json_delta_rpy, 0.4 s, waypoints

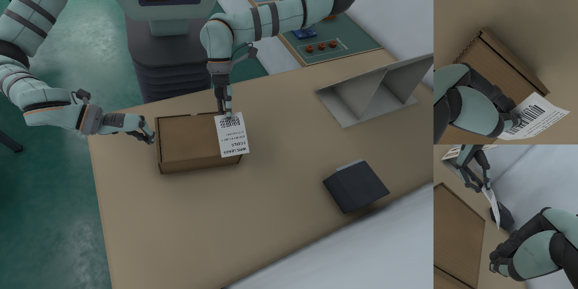R 518 -128 154, 11 41 -91, 22 88 42, 0, tips 12 33 105, 18 40 105, 3 41 105. L 490 85 154, 95 -4 -31, 31 -1 95, 0, tips 12 -34 104, 17 -40 105, 3 -43 104. Base. Camera 819 -87 628, -46 22 -86, 26 96 10

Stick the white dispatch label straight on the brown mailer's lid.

{"right": {"thumb": {"thumb_x": 0.4, "thumb_y": 3.8, "thumb_z": -1.0}, "index": {"index_x": 0.1, "index_y": 0.7, "index_z": -0.1}, "middle": {"middle_x": 0.0, "middle_y": 0.4, "middle_z": -0.3}}, "left": {"position": {"x": -36.5, "y": -78.2, "z": -10.0}, "rotation": {"roll": -0.3, "pitch": 0.0, "yaw": -1.2}, "thumb": {"thumb_x": 4.2, "thumb_y": -24.5, "thumb_z": -12.1}, "index": {"index_x": -1.5, "index_y": 16.7, "index_z": -9.5}, "middle": {"middle_x": 1.1, "middle_y": 7.0, "middle_z": -3.9}}, "base": {"forward": 0.1, "left": 0.1, "turn_left": 0.0}}
